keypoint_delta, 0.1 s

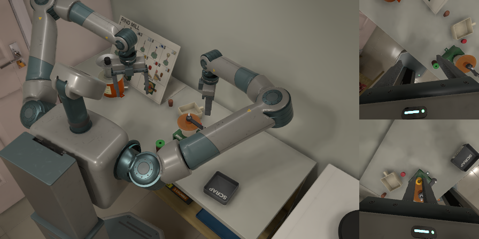R 118 1004 1010, 1 100 0, -19 0 -98, 20. L -206 948 1067, -1 100 0, 99 0 15, 111. Base. Camera 1217, 0 72 69, 100 0 0

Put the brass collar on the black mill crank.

R452480499499500497500501506 L499500500501500500501500500 B500500500
